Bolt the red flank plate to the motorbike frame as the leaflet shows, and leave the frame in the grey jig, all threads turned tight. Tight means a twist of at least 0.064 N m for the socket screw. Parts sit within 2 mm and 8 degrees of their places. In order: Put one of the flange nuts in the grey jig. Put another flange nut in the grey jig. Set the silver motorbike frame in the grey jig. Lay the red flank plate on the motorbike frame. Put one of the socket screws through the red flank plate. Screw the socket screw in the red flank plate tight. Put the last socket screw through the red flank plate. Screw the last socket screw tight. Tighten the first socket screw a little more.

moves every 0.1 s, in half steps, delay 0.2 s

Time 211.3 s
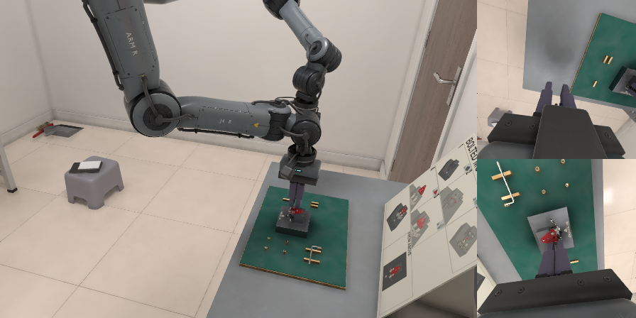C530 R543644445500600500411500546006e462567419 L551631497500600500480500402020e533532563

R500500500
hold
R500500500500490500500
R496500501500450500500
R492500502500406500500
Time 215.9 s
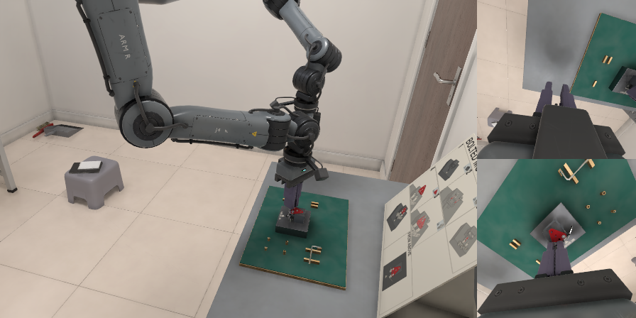C530 R540644445500600500421500438007e459569409 L550631497500600500480500402020e533532563

R512500500500616498500
R510500498500608500510
R505500497500566502506e512494528
R502500500500522500500
hold
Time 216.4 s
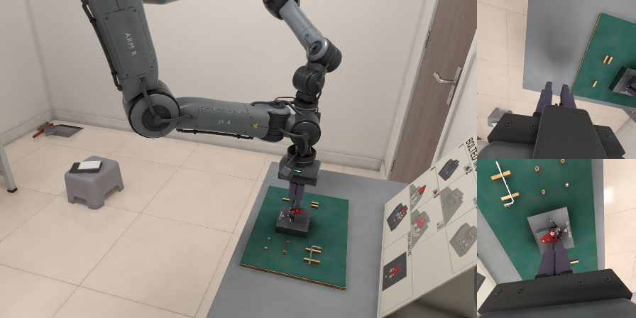C530 R542644445500600500409500541007e461568418 L551631497500600500480500402020e533532563

hold
hold
hold
hold
R500500500500492500500
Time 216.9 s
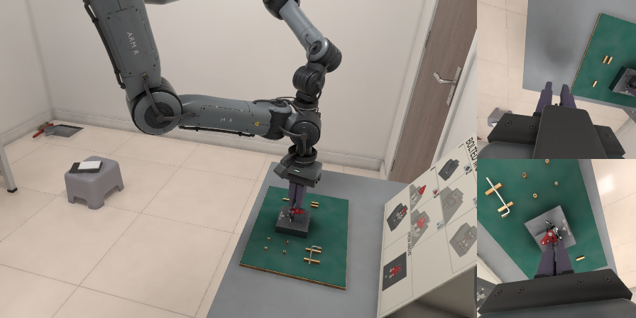C530 R543644445500600500413500550013e462567420 L551631497500600500480500402020e533532563

R496500501500450500500
R492500502500406500500
R487500499500386500500
R487500499500384500500
R491500496500384500500
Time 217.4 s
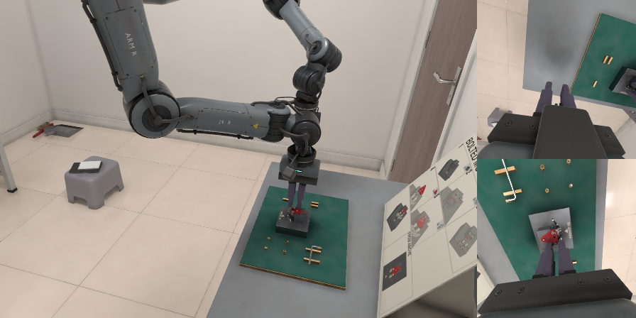C530 R542644446500600500401500514013e461568415 L551631497500600500480500402020e533532563

R493500495500392500488
R495498497502434500500
R498500498502478502500
hold
hold
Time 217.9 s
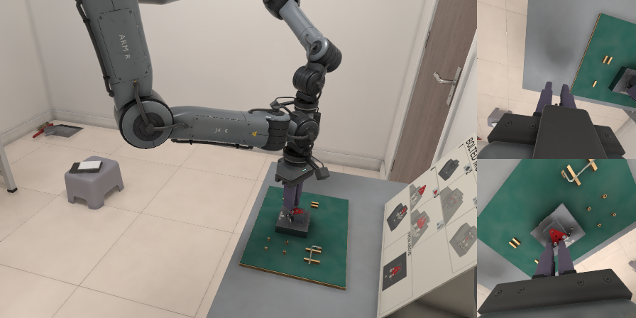C530 R540644445500600500432500427013e459569407 L551631497500600500480500402020e533532563

R500500500
R500500500500510498500
R505500503500550500500
R509500504500594500500e502498528
R511500504498614500500e505496536
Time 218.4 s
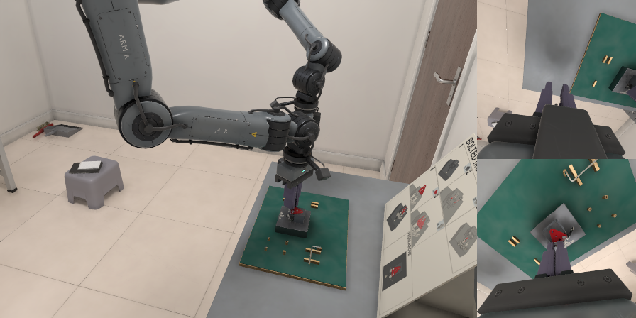C530 R539644445500600500430500428007e459569408 L551631497500600500480500402020e533532563

R511500502498616500500
R512500500500616500500
R512500498500608498510
R508500498500568498506
R502500500500522500500
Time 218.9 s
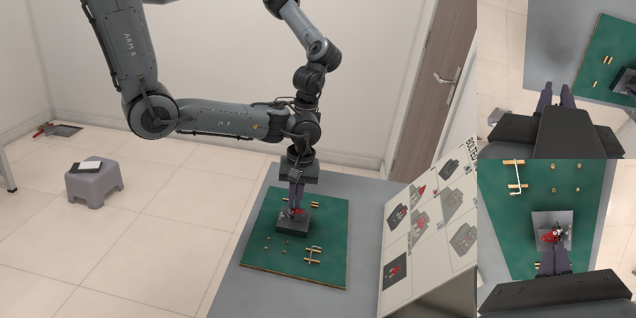C530 R542644446500600500402500521007e461568417 L551631497500600500480500402020e533532563

hold
hold
R500500500
R500500500500492500500
R496500501500450500500
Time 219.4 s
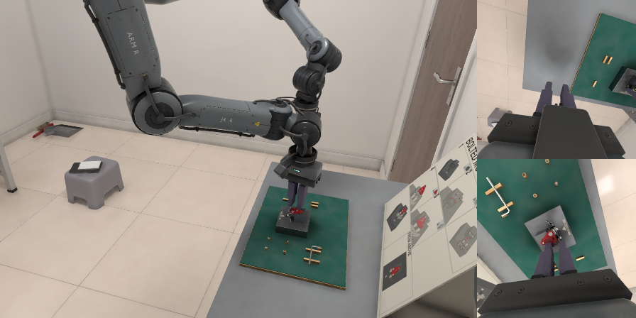C530 R543644445500600500413500550012e462567419 L551631497500600500480500402020e533532563

R492500502500406500500
R487500499500386500500
R487500499500382500500
R489500498500384500500
R493500495502394500488
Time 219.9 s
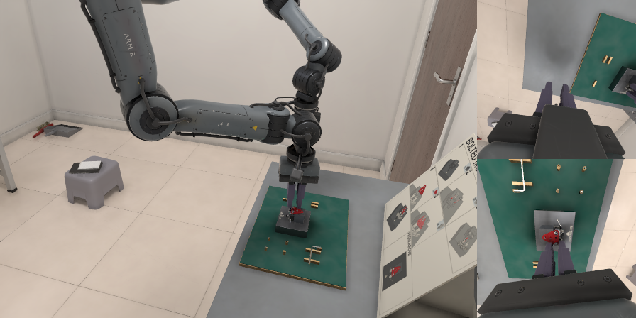C530 R541644445500600500400500492013e460569413 L551631497500600500480500402020e533532563

R495500495502434500500
R498500498
hold
hold
R500500500500500500500
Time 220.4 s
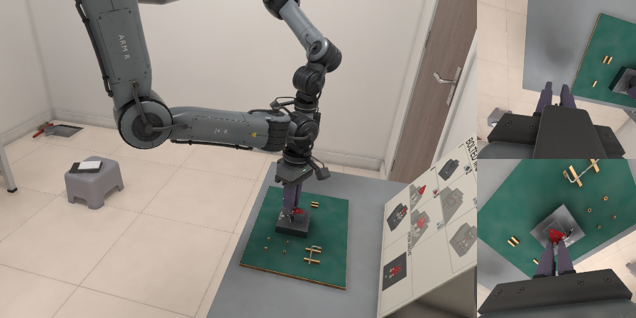C530 R539644445501600500433500426007e459569407 L550631497500600500480500402020e533532563

R500500502500508500500
R505500503500550500500
R507500505500594500500e500498531
R509500504500612500500
R511500504500616500500
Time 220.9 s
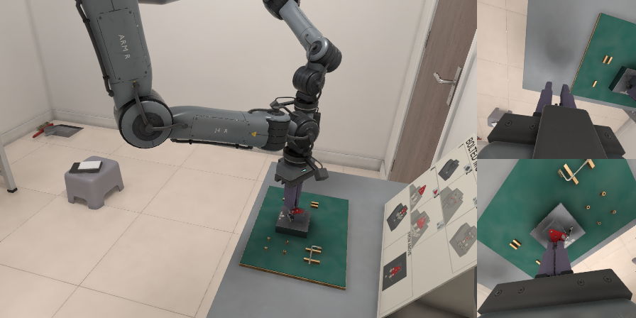C530 R540644445500600500421500438007e459569408 L550631497500600500480500402020e533532563

R512500500500618500500
R512500498500610500510
R508500498500568500506
hold
hold
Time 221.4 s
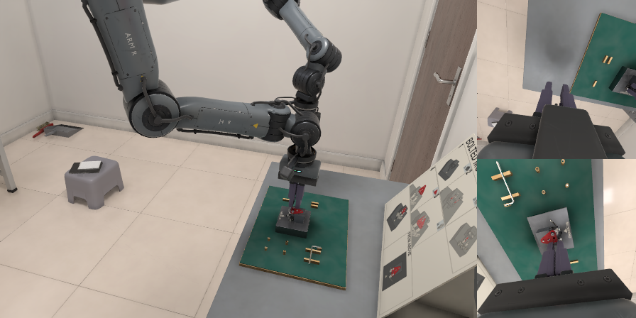C530 R542644445500600500408500540007e461568418 L550631497500600500480500402020e533532563

R498500500500492500500
R496500501500450500500
R492500502500406500500
R489500498500386500500
R487500499500382500500
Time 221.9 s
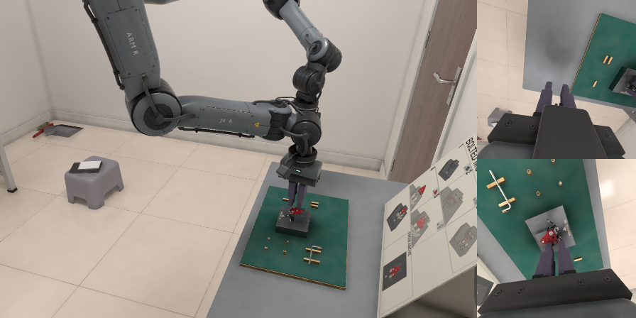C530 R542644446500600500406500535013e461568417 L551631497500600500480500402020e533532563

R489500498500384500500
R491500496502394500500
R495500495502434500500
hold
R500500502500498500500
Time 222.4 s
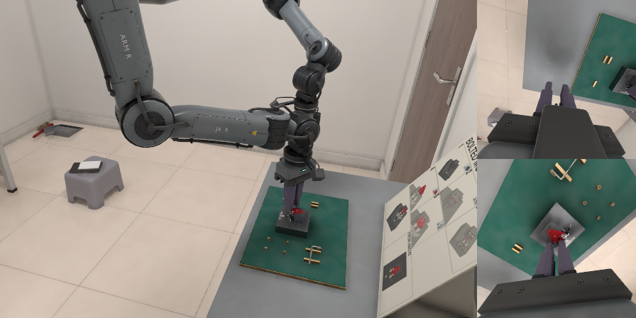C530 R540644445500600500425500433013e459569408 L551631497500600500480500402020e533532563

hold
hold
R500500500500500500488
hold
hold
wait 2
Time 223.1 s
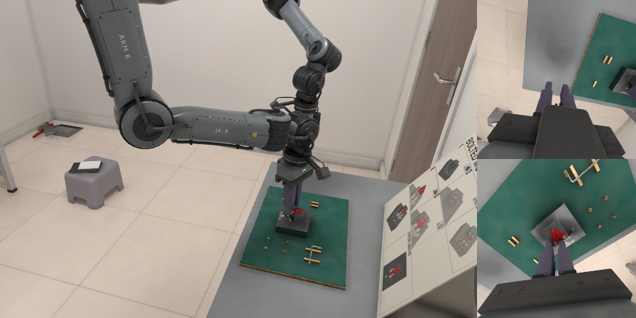C530 R539644445500600500433500426013e459569407 L551631497500600500480500402020e533532563

hold
R500500500500508500500
R502500502500550500500e496500521
R507500505500594500500
R509502504500614500500
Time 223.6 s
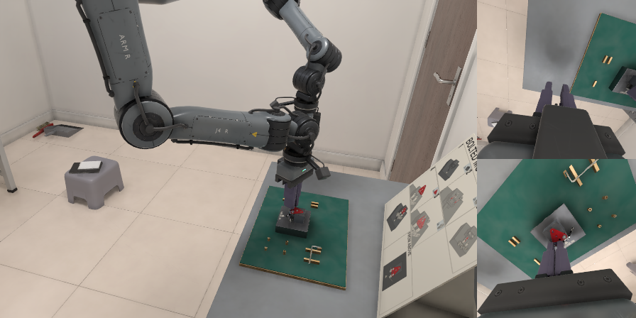C530 R540644445500600500431500428006e459569407 L551631497500600500480500402020e533532563

R511500502500616500500
R512500500500618500500
R510500498500610500510
R506500499500568500507
hold
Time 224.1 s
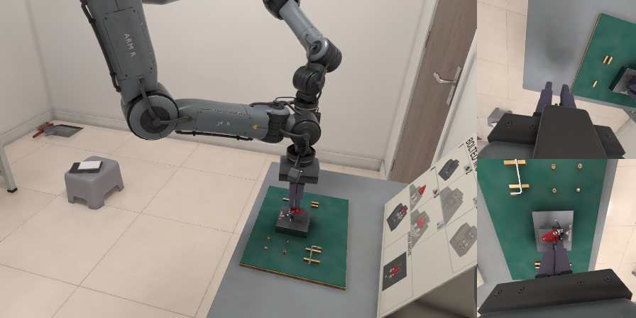C530 R542644445500600500402500521006e461568416 L551631497500600500480500402020e533532563

hold
R500500500500500500500
hold
R500500500500492500500
R496500501500450500500
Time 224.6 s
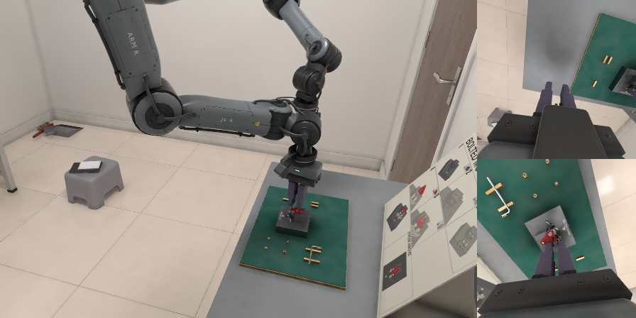C530 R543644445500600500413500549013e462567419 L550631497500600500480500402020e533532563

R492500502500406500500
R487502499500386500500
R489500498502384500500
R491500498502384500500
R491500496500392500487
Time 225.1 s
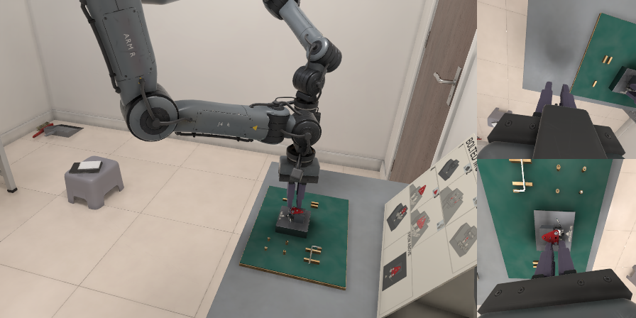C530 R541644445500600499400500492013e460569413 L551631497500600500480500402020e533532563

R495500495500434500500
R498500498502478500500
hold
hold
hold
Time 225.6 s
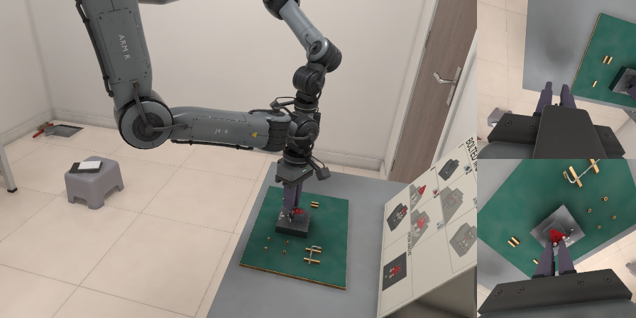C530 R539644444500600500433500426013e459569407 L551631497500600500480500402020e533532563

R502500500500508500500
R505500503500550500500e500498518
R509500504500596500500
R511500504498614500500
R513500501498616500500
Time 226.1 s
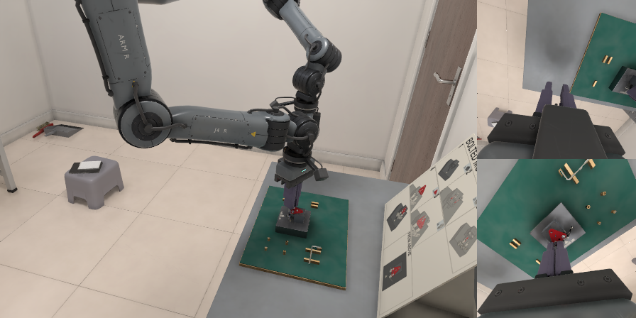C530 R540644445500600501415500447006e459569411 L550631497500600500480500402020e533532563

R512500500500616500500
R512500498500608500510
R507500496500566500506e508494527
R502500498500522498500e503498514
hold
